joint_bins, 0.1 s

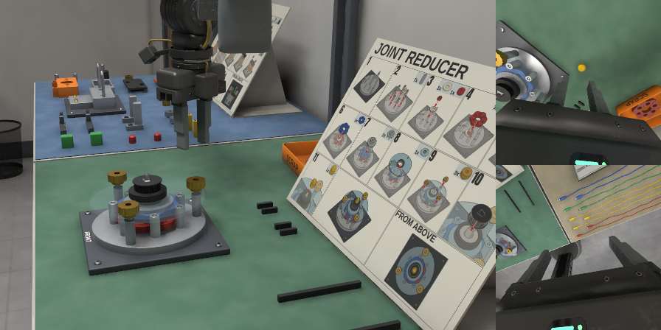R joints 143 33 -131 90 -84 42 134, 516 -350 371, 0 0 -100, 0 -100 0, 110. L joints 108 36 -121 100 -67 11 -78, 535 300 101, 0 0 -100, 77 64 0, 36. Torso joints 747. Base. Camera 481 -652 398, 14 93 -34, 99 -15 1

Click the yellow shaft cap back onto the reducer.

128 128 128 128 128 128 128 255 121 127 127 124 132 124 126 83 128 128 128 128
